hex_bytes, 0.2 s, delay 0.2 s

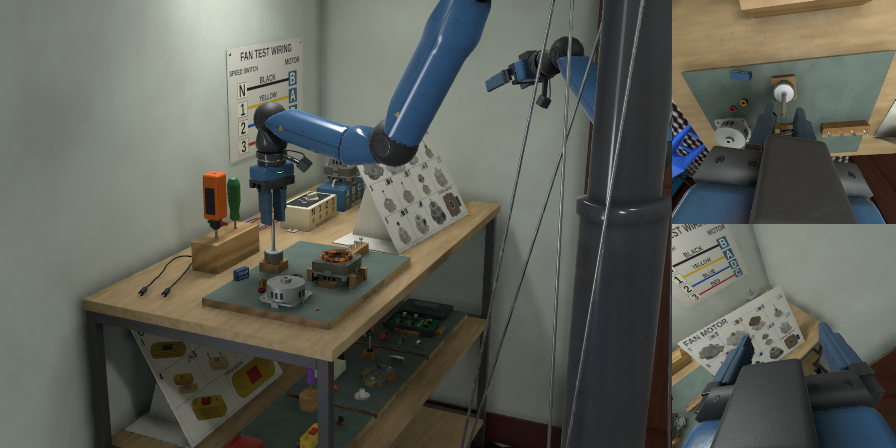R 424 309 2238, -43 42 80, 88 0 47, 94. L -141 569 1950, 0 100 0, 67 0 74, 30. Base. Camera 713, 0 29 96, 100 0 0

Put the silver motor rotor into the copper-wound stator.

80080080080080080000080480089C800800800ADF800800800
